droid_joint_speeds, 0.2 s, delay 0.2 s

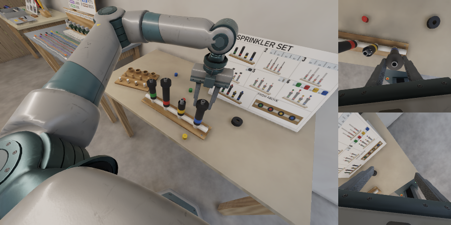R joints 143 39 -128 81 -53 96 -93, 603 -348 418, 0 0 -100, -83 -55 0, 128. L joints 100 29 -89 115 100 -91 95, 512 86 178, 0 0 -100, 15 -99 0, 51. Torso joints 642. Base. Camera 123 36 563, 56 31 -77, 48 -88 0

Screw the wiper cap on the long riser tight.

[0.00, 0.00, 0.00, 0.00, 0.00, 0.00, 0.00, 0.00, -0.08, 0.00, 0.10, 0.00, -0.04, -0.09, -1.94, 0.67, 0.000, 0.000, 0.000, 0.00]
